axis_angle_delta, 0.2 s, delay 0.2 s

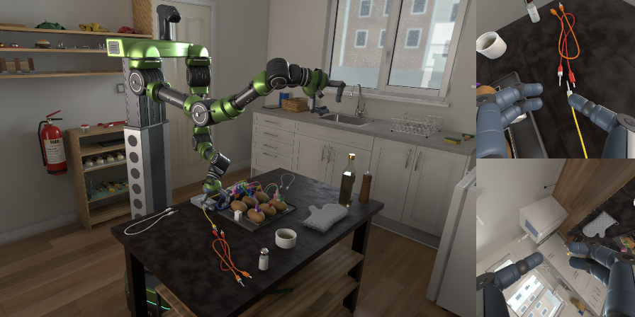R 899 -252 1377, 51 52 -69, -73 -17 -67, 34, tips 0 -26 129, 12 24 131, -12 25 131. L 435 -203 851, 53 -44 -72, -79 -57 -24, 34, tips 0 26 129, 12 -26 131, -12 -25 131. Base. Camera 1040 -1378 1549, -38 87 -32, 91 41 2

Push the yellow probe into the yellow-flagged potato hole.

right position: 0.0 0.0 0.0; gripper: 3.4; thumb: 0.0 0.0 0.0; index: 0.0 0.0 0.0; middle: 0.0 0.0 0.0
left position: -1.7 -3.6 -3.4; rotation: 0.05 -0.66 -0.75 10.8; gripper: 3.4; thumb: 0.0 0.1 0.1; index: 0.0 0.0 0.0; middle: 0.0 -0.1 0.0
base: 0.0 0.0 0.0
